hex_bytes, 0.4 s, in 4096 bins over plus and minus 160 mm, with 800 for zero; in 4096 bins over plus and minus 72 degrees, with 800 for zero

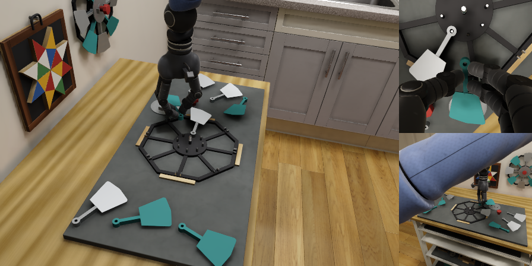R -23 531 795, 1 100 2, -95 1 -31, 3, tips 0 -13 176, 15 12 178, -15 13 178. Base. Camera 609, 4 61 79, 100 -7 0

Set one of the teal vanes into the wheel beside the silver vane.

9B985E8B57F67F671FFFF800800800800800800800800800800800800
